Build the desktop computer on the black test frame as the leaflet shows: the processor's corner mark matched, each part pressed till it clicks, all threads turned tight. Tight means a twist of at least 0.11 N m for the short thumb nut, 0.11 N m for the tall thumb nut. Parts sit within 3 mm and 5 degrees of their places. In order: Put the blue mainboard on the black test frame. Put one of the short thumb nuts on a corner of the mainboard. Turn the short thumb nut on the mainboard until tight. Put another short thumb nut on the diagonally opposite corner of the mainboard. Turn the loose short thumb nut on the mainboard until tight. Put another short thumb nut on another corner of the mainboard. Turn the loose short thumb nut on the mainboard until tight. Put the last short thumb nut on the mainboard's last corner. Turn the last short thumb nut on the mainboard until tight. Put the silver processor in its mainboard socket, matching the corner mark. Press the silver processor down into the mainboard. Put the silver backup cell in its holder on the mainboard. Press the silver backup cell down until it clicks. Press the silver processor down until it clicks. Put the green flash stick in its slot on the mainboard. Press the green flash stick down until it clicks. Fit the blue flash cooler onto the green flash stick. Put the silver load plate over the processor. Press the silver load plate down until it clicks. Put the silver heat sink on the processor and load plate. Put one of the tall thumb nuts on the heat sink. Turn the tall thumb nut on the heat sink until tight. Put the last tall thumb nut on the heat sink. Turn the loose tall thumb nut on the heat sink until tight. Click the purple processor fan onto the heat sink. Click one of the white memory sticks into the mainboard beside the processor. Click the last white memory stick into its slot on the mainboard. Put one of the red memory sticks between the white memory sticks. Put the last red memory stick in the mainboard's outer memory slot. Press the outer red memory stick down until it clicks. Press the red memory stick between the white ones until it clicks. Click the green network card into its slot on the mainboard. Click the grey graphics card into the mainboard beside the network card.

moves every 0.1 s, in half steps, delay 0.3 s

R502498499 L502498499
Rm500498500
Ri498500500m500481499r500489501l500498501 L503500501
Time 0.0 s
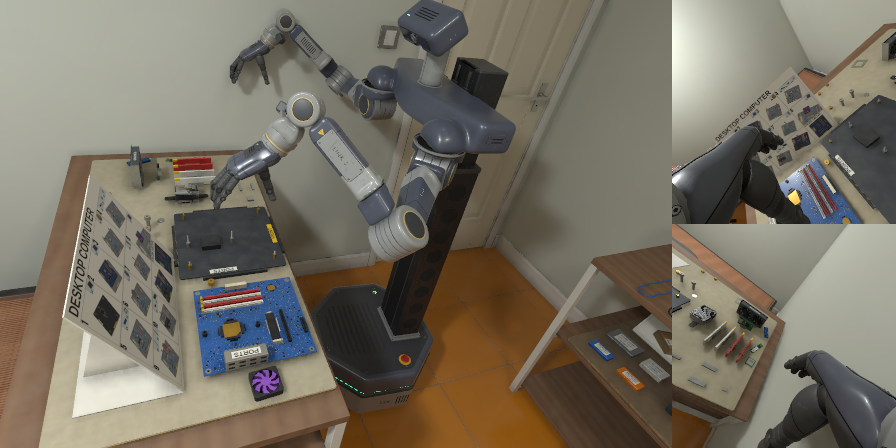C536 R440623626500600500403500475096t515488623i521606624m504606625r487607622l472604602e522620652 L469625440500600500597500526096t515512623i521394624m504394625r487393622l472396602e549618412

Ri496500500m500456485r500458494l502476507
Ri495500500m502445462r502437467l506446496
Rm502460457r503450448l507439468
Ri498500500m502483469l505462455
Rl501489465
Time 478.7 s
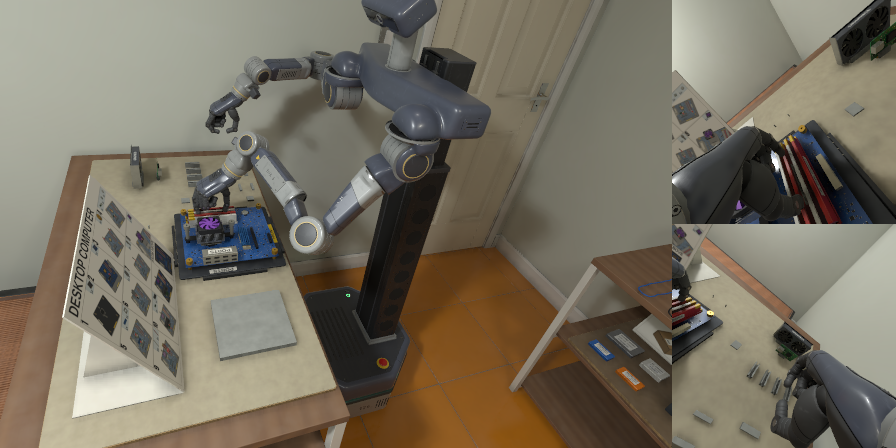C536 R426653573500600500406500466009t517530607i518565608m507543574r490541566l479539559e502606643 L434677498501600500594499534039t515491625i515416626m506456574r490460566l479461560e507656452

hold
hold
hold
hold
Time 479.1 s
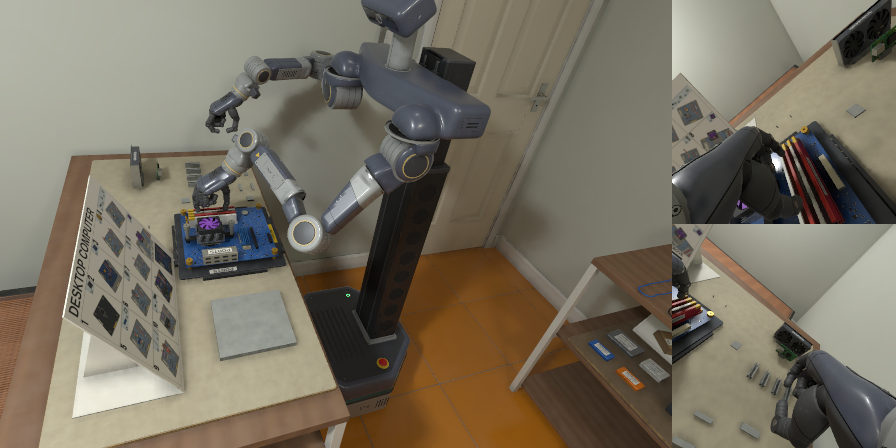C536 R427653573500600500406500466009t517530607i518565608m507543574r490541566l479539559e502605643 L435675498500600500594500534039t515490624i515416626m506456574r490460566l479461560e507655452

hold
Rt500499501i500501502
Rt501493509i499509511m499501512
Rt501478517i501525517m498514534
Rt501466515i503533513m499544547
Rt498467507i505527505m501558536
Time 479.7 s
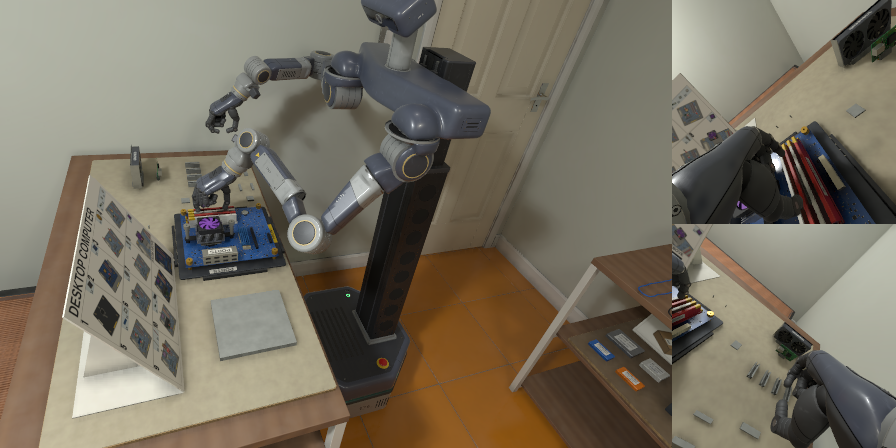C536 R427653573500600500406500466010t517530607i518566610m507543575r490541566l479539559e502606643 L435675498500600500594500534039t515491624i515416626m506456574r490460566l479461560e507655452

Rt497479500i505513500m502547515
Ri504506498m501525501
Ri502503499
Rm500503500
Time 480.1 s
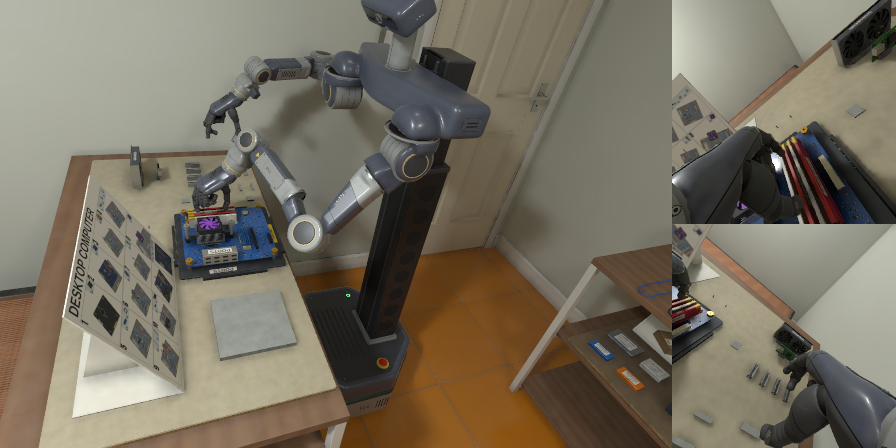C536 R427653573500600500406500466089t517493624i521602625m506591626r490541566l479539559e502606643 L435675498500600500594500534039t515491624i515416626m506456574r490460566l479461560e507655452

R495500499t500508501i500493500m500490500 L502492499
R481504495t500511501i500489500m500487500 L503480498
R457510491t500513501i500489500m500488500 L508462490
R430516484t500512500i500490499m500488500 L517442474
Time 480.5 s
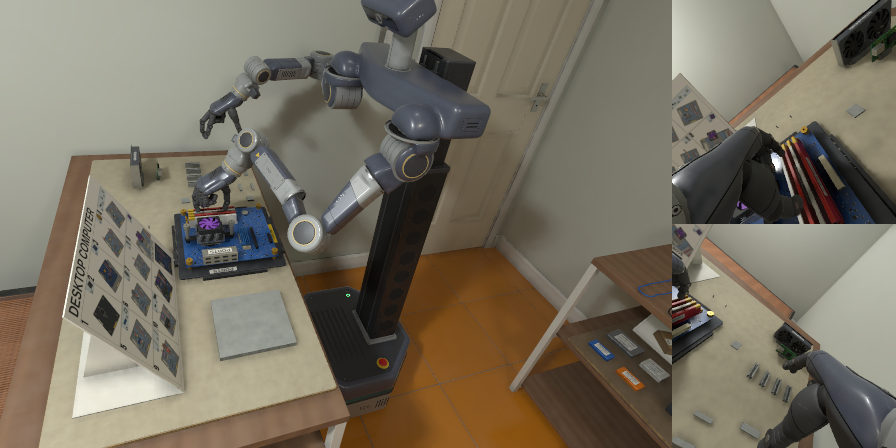C536 R427653573500600500406500466096t515488623i523603625m506606625r490541566l479539559e502606643 L435675498500600500594500534039t515491624i515416626m506456574r490460566l479461560e507655452

R408520478t500512500i500489500m500488500e420510464 L531442446
R396522478t500512500i500488500m500488500e415504455 L549460419
R393524478501502502500t500512500i500488500m500488500e419508451 L563476399
R391522477t500510500i500488500m500488500e421518442 L569484393
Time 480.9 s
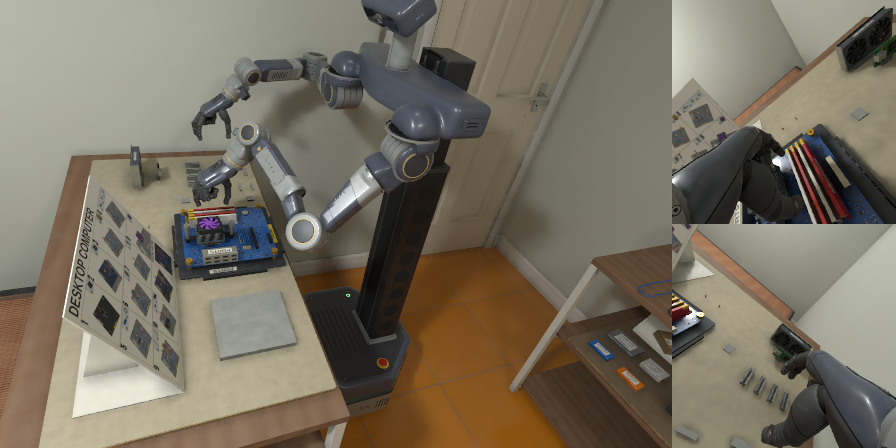C536 R414656571501600500406500465069t515505625i523588625m506589625r490541566l479539559e489608638 L437666494500600500594500534039t515491624i515416626m506456574r490460566l479461560e506653449

R393524478t500509500i500488500m500488500e424518436 L569486393
R397530480t500509500i500489500m500488500e432518434 L567488394
R416540485t500510500i500495500m500495500 L566488393
R447550490t500506500m500498500 L566488393e576516471
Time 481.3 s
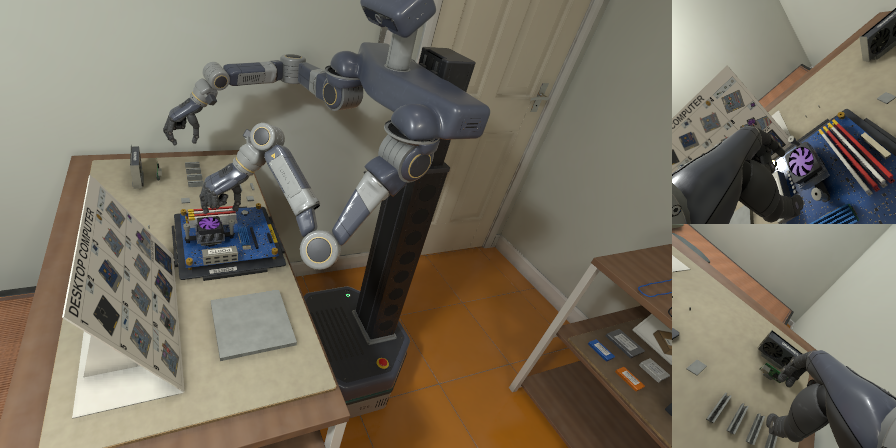C536 R390662567501600500406501466039t515518625i523572625m506573625r490541566l479539559e472610626 L450660472499600500594500534039t515491624i515416626m506456574r490460566l479461560e521659437

R474548495t501512497i499492498m500493498r500500499 L567488394e573512477
R493532500t500503500i500498500m500497500r500499500 L567486394500498500500e568510485
R501516502t501514495i499493498m500493497r500500499 L567486394e563508488
Rt503529488i498486495m499487494r500500497l500500497 L564488394e556502488
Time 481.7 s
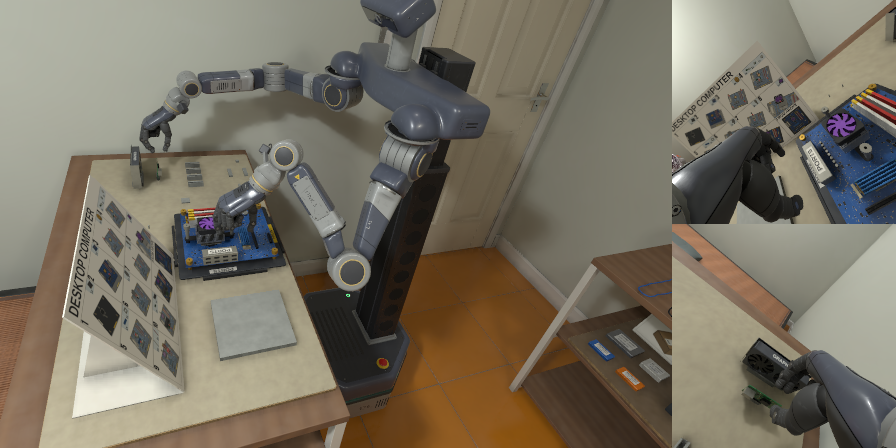C536 R374672564501600500406501466022t515528625i523565625m506565625r490541566l479539559e463616616 L463658449500600500594500534039t515491624i515416626m506456574r490460566l479461560e538663431

R502500499t499496501i501502501m500502501r500500501l500500501 L564488396
L561488400
Rl500500502 L551490418
L534494444
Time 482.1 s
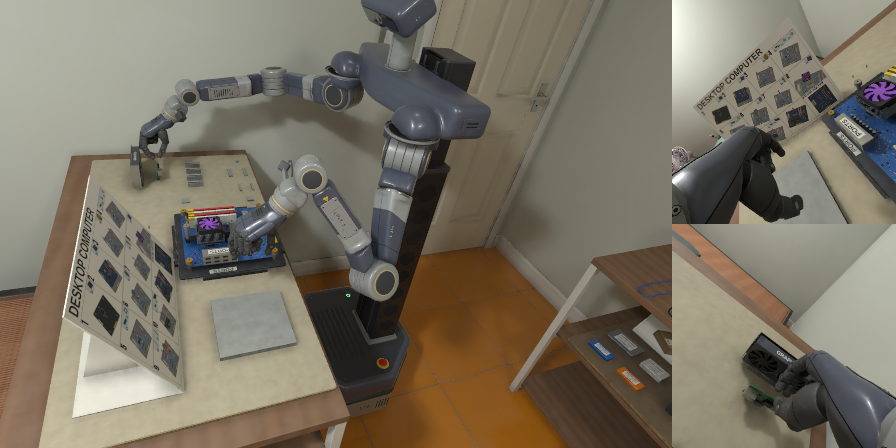C536 R373675564500600500406500466000t517547619i522555623m506554621r490540564l479539558e463617616 L477655425499600500594501534039t515491624i515416626m506456574r490460566l479461560e551665429

L519496470
hold
hold
hold
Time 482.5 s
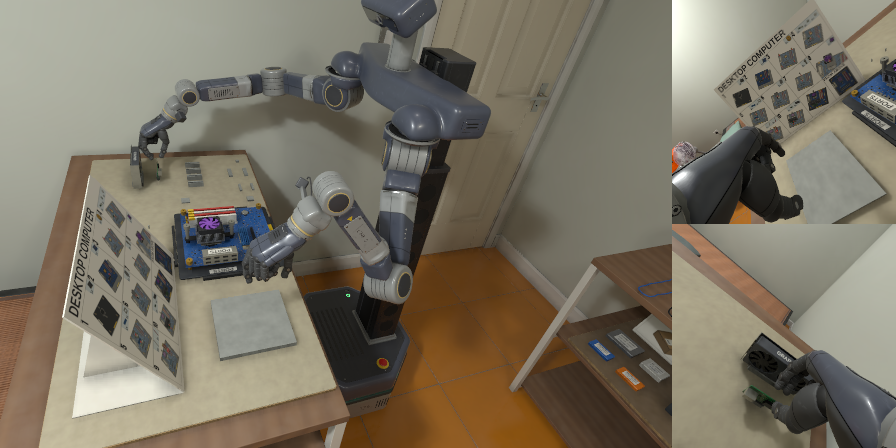C536 R373675564500600500406500466016t515531624i524562626m506562625r490540566l479539560e463617616 L486653409499600500594501534039t515491624i515416626m506456574r490460566l479461560e556664427

L503500501
hold
hold
hold
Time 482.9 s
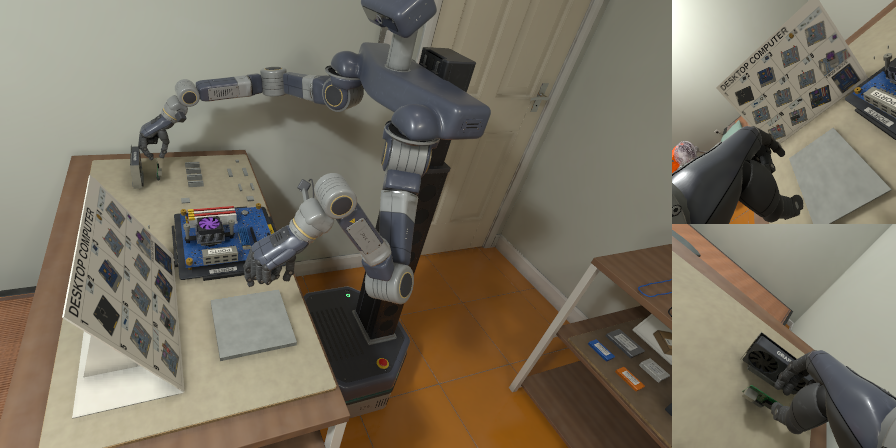C536 R373675564500600500406500466017t515531624i524562626m506562625r490540566l479539560e463617616 L487653409500600500594500534039t515491624i515416626m506456574r490460566l479461560e556664427

hold
hold
L501498502
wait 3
R503502501
R504508500 L503500501
R504520500
R503528501500498500500
R503530501
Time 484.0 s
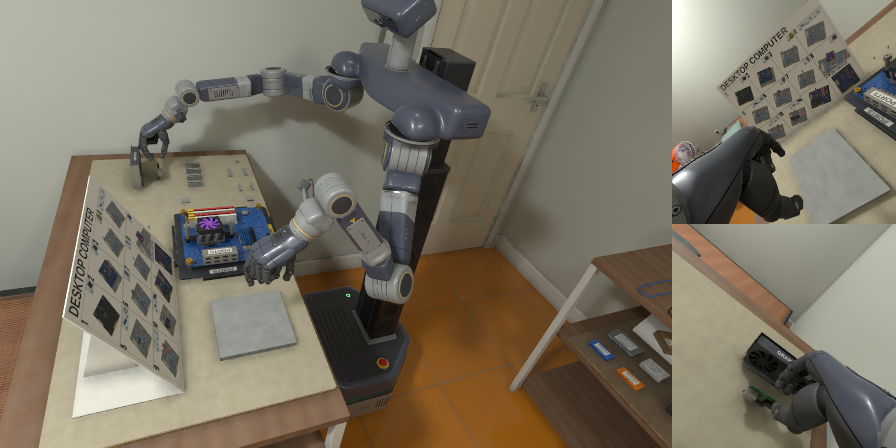C536 R373676564500600500406500466017t515531624i524562626m506562625r490540566l479539560e463618616 L487653409500600500594500534039t515491624i515416626m506456574r490460566l479461560e556664427

R503530501
R502522499
R500512500
hold
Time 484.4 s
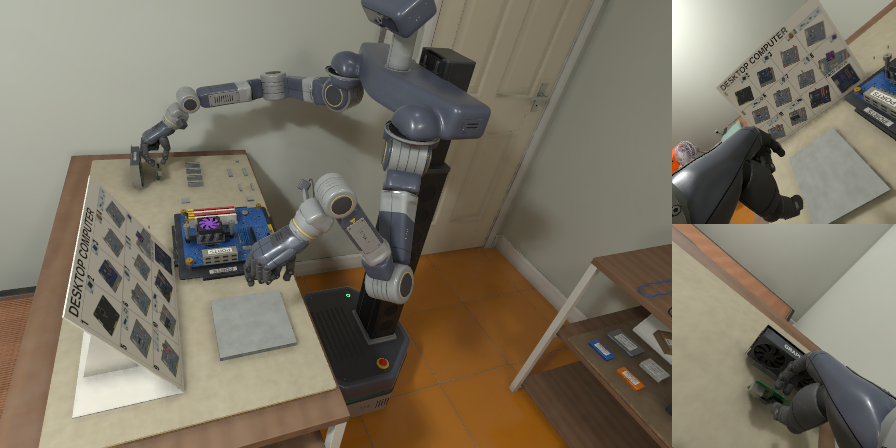C536 R373683564500600500406500465017t515531624i524562626m506562625r490540566l479539560e464622615 L487653409500600500594500534039t515491624i515416626m506456574r490460566l479461560e556664427

R503500501
hold
hold
hold
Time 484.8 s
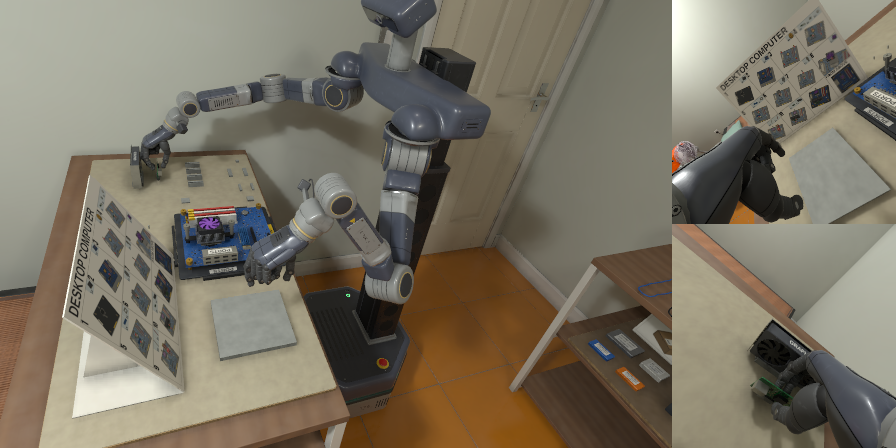C536 R373685564500600500406500465017t515531624i524562626m506562625r490540566l479539560e464623615 L487653409500600500594500534039t515491624i515416626m506456574r490460566l479461560e556664427

Rt500505500i500494500m500495500
hold
Ri500494500m500495500
Rt500504500i500494500m500495500
Rt500504500i500494500m500495500
Rt500504500i499499499m500495500
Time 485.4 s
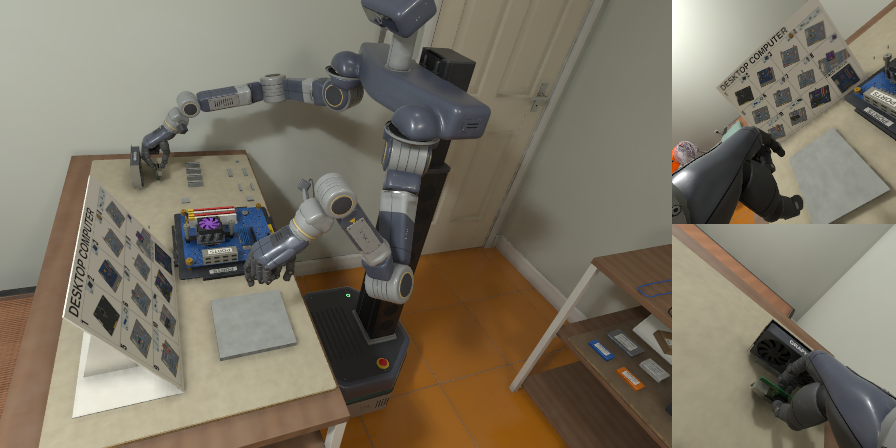C536 R373685564500600500406500465007t515535624i524557626m506558625r490540566l479539560e464623615 L487653409500600500594500534039t515491624i515416626m506456574r490460566l479461560e556664427

Rt501508497i498494497m500496497r500500499l500500499
Rt502517493i497490495m499493495r500500497l500500497
Rt503523489i497486494m499489493l501500497
Rt503522491i497487495r500500497
